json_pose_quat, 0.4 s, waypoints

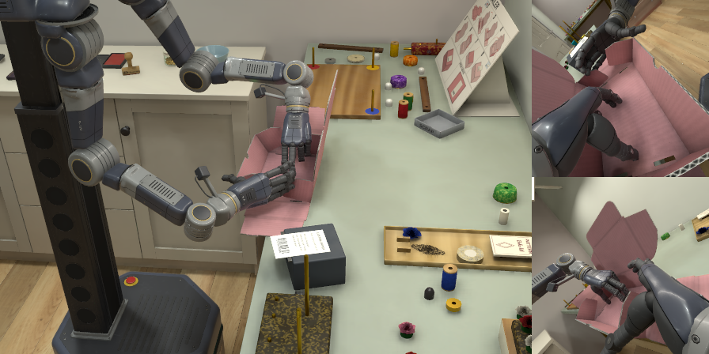R 438 -95 77, -3 99 -14, 97 6 22, 96, tips 15 -37 106, 21 130 107, 4 131 108, -11 129 106, -31 124 85. L 503 30 16, 1 -2 -100, -1 100 -2, 90, tips 15 6 124, 24 -99 125, 6 -99 125, -10 -40 66, -22 -39 59. Base. Camera 702 -1519 978, -14 83 -54, 99 14 -4
{"right": {"position": [0.438, -0.095, 0.077], "rotation": [0.416, -0.461, -0.597, -0.507], "gripper": 0.096, "thumb": [0.015, -0.037, 0.106], "index": [0.021, 0.130, 0.107], "middle": [0.004, 0.131, 0.108], "ring": [-0.011, 0.129, 0.106], "little": [-0.031, 0.124, 0.085]}, "left": {"position": [0.503, 0.030, 0.016], "rotation": [0.007, -0.003, 1.000, -0.011], "gripper": 0.090, "thumb": [0.015, 0.006, 0.124], "index": [0.024, -0.099, 0.125], "middle": [0.006, -0.099, 0.125], "ring": [-0.010, -0.040, 0.066], "little": [-0.022, -0.039, 0.059]}, "base": [0.000, 0.000, 0.000]}

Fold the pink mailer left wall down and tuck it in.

{"right": {"position": [0.444, -0.089, 0.055], "rotation": [0.327, -0.428, -0.615, -0.576], "thumb": [0.015, -0.023, 0.117], "index": [0.021, 0.113, 0.120], "middle": [0.004, 0.114, 0.121], "ring": [-0.012, 0.114, 0.118], "little": [-0.028, 0.108, 0.100]}, "left": {"position": [0.502, 0.031, 0.004], "rotation": [0.002, -0.005, 1.000, 0.000], "gripper": 0.089, "thumb": [0.012, 0.003, 0.125], "middle": [0.004, -0.103, 0.126], "little": [-0.021, -0.039, 0.059]}}
